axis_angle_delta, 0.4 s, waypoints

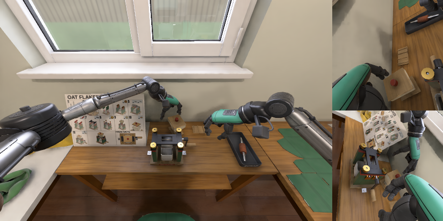R 384 -197 216, 0 0 -100, 61 79 0, 27, tips 15 26 124, 24 68 125, 6 68 125, -10 40 66, -21 39 60. L 546 -24 174, 3 7 -100, -46 89 5, 91, tips 15 6 125, 24 -101 126, 7 -100 126, -10 -40 66, -21 -39 59. Head 0 38. Camera 109 -1 585, 75 0 -66, 0 -100 0

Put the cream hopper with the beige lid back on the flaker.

right position: 0.0 -0.7 0.2; rotation: -0.57 0.81 0.12 0.4; thumb: 0.0 0.0 0.0; index: 0.0 0.0 0.0; middle: 0.0 0.0 0.0; ring: 0.0 0.0 -0.1; little: 0.0 0.0 0.0
left position: 2.7 -3.8 -3.4; rotation: 0.34 -0.27 -0.90 6.0; gripper: 9.6; thumb: 0.0 0.3 -0.1; index: 0.0 -0.3 -0.1; middle: 0.0 -0.3 0.0; little: 0.0 0.0 -0.1
head: -0.1 0.0
